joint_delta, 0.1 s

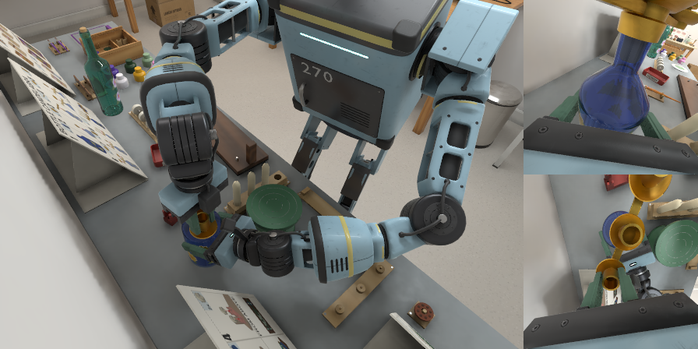R joints 115 0 -85 51 -92 94 144, 601 5 234, 0 1 -100, -100 3 0, 26. L joints 78 22 -76 73 -54 33 105, 561 -60 90, 13 -93 -34, -99 -14 1, 89. Torso joints 433. Base. Camera 831 309 776, -54 -40 -74, -61 79 2

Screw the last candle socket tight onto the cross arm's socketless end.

R500500500500500500500514 L501500499500500500503490 B500500500
